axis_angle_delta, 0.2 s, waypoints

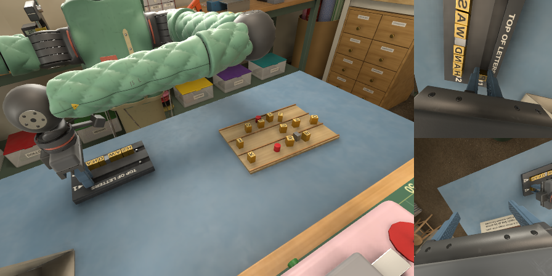R 632 -409 273, 0 0 -100, 0 100 0, 110. L 690 -152 36, 0 0 -100, 99 12 0, 17. Camera 1119 37 442, -72 22 -66, 36 93 -8

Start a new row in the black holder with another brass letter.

right position: 0.0 0.0 0.0
left position: 0.0 -0.1 -0.1; rotation: -0.68 0.74 -0.02 0.1; gripper: 1.0
